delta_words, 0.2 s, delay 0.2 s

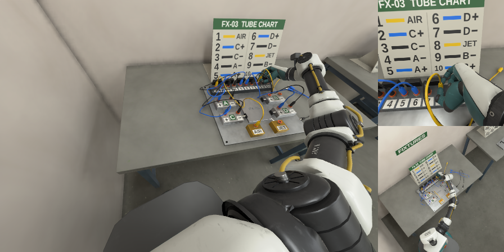R 424 424 605, -61 79 11, 15 -2 99, 2, tips 17 34 106, 18 58 108, 6 46 62, -10 43 55, -22 42 51. Base. Head -27 48. Camera 487, 6 84 55, 100 -7 0

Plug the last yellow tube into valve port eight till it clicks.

R left 1 down 3 near 1 close 2t500508496i502490494m500500500r500499500l501500500 B500500500
